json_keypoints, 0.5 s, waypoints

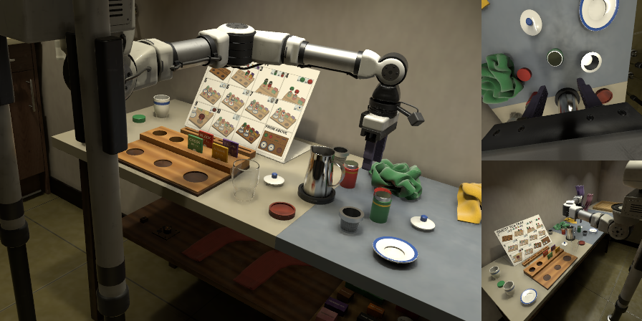R 723 -385 150, -1 0 -100, -100 -1 1, 58. Base. Camera -326 -719 611, 75 51 -42, 59 -80 7
{"arm": {"points": [725.2, -385.3, 269.9, 762.4, -384.9, 149.3, 684.5, -385.6, 150.5]}, "base": [0.0, 0.0, 0.000]}

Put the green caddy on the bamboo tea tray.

{"arm": {"points": [731.0, -426.3, 221.4, 769.2, -425.9, 101.2, 691.4, -426.6, 101.6]}}
